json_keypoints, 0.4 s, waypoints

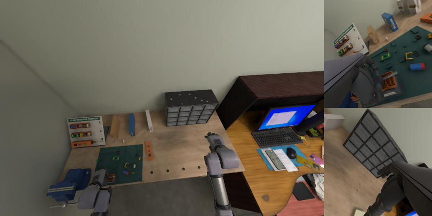R 445 -337 1108, 8 -22 -97, 100 -2 9, 96, tips 15 -12 123, 26 105 124, 5 106 125, -16 106 122, -40 102 103. L 347 352 951, -1 3 -100, -97 -23 1, 6, tips 15 -31 108, 22 -59 110, 5 -45 63, -12 -43 56, -28 -40 51. Base. Camera 235 -7 1804, 61 -6 -79, -9 -100 0
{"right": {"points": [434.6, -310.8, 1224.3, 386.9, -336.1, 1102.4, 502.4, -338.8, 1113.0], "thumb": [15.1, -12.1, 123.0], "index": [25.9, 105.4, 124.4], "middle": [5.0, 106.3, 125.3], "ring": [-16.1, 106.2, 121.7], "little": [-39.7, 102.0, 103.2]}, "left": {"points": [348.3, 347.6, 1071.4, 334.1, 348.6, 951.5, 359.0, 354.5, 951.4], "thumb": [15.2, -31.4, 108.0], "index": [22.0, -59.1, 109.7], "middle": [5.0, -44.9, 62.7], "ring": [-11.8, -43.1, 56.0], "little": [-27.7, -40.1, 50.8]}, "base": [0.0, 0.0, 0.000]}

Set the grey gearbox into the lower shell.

{"right": {"points": [434.5, -310.7, 1224.2, 386.9, -335.8, 1102.3, 502.4, -338.5, 1112.9], "thumb": [15.0, -12.0, 123.1], "ring": [-16.1, 106.2, 121.8]}, "left": {"points": [349.2, 350.1, 1068.1, 338.8, 352.8, 948.2, 358.3, 357.3, 948.2], "thumb": [17.7, -47.1, 100.6], "index": [21.0, -43.3, 99.8], "ring": [-11.6, -42.4, 55.8], "little": [-27.5, -40.1, 50.8]}, "base": [0.1, 0.0, 0.000]}
